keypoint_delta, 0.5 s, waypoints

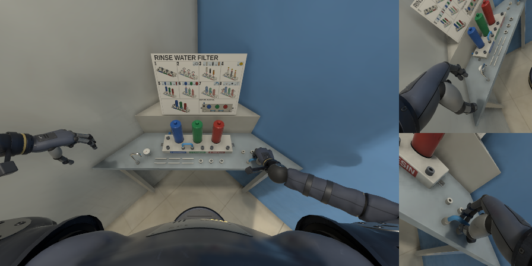R 312 682 302, 14 98 17, -1 -17 99, 7, tips 15 35 124, 24 57 125, 6 57 125, -9 40 64, -21 39 58. L -443 454 224, 0 100 1, -62 0 -79, 68, tips 15 -5 124, 24 -89 126, 6 -88 125, -10 -40 66, -22 -39 60. Base. Head 0 55. Camera 736, 0 82 57, 100 0 0

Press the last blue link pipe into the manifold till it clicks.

R500480500500498507500500493t501514495i499493498m500492497r500500494l501500496 L500500500503500503497500496i501500500m500499500r500500499l500500499 B500500500
